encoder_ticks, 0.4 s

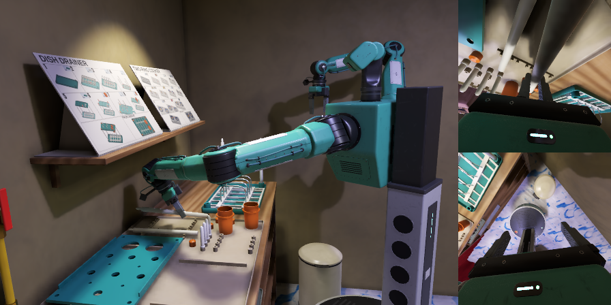R joints 162 37 -132 121 -39 79 -123, 399 -178 425, 0 0 -100, 0 -100 0, 110. L joints 64 72 -73 71 108 -95 57, 517 578 71, -24 -39 -89, 86 -51 -1, 17. Torso joints 602. Base. Camera -530 1232 546, 74 -64 -19, -66 -75 -4
3892,2470,551,3421,1608,2944,645,110,2776,2866,1216,2851,3272,966,2691,17,602,0,0,2048

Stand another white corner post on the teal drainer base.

3892,2470,550,3420,1607,2944,645,110,2762,2948,1216,3038,3183,1107,2934,10,602,0,0,2048
